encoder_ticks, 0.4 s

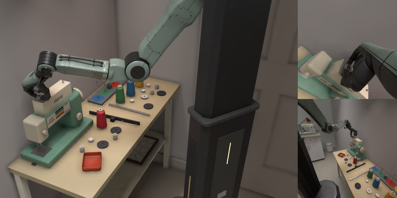R joints -67 30 73 -32 -78 24, 433 561 295, 18 -25 -95, 80 60 0, 10, tips 22 35 128, 24 76 130, 8 52 86, -13 49 76. Torso joints 841. Base. Camera -918 764 1102, 74 -41 -54, -48 -88 0
1283,2384,2882,1683,1165,2325,10,22,35,128,24,76,130,8,52,86,-13,49,76,841,0,0,2048

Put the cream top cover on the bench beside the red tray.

1315,2340,2955,1792,1236,2116,0,23,40,126,25,70,128,8,52,79,-13,49,71,841,0,0,2048
